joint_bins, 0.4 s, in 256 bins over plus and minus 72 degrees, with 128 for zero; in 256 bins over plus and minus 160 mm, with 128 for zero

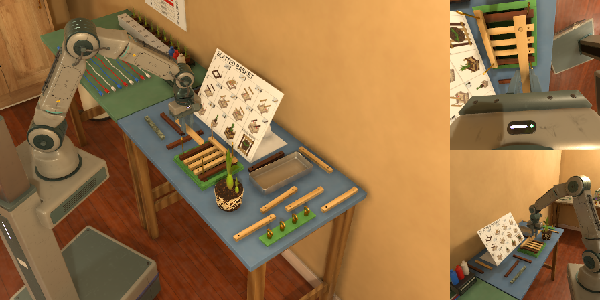R joints 55 23 14 107 -6 50 74, 401 -330 177, 1 0 -100, -92 38 0, 17. Torso joints 511. Base. Camera -698 -1194 1298, 63 40 -66, 53 -85 -2

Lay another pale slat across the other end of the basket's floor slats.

133 131 125 130 128 123 120 0 128 128 128 128
